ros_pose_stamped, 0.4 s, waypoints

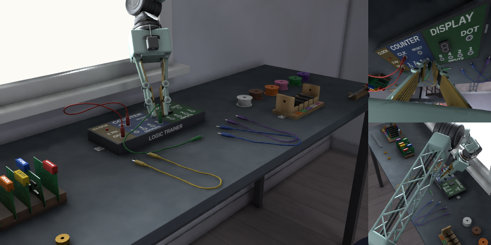R 593 -663 72, 28 48 -83, -86 50 -1, 20. Camera 1311 154 466, -66 -65 -37, -70 71 -1
pose: {position: {x: 0.5931, y: -0.6635, z: 0.0721}, orientation: {x: -0.477, y: 0.829, z: 0.142, w: 0.253}}
gripper: {position: 0.0205}

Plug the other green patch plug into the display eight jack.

pose: {position: {x: 0.5900, y: -0.6436, z: 0.1445}, orientation: {x: -0.399, y: 0.901, z: 0.123, w: 0.114}}
gripper: {position: 0.0295}
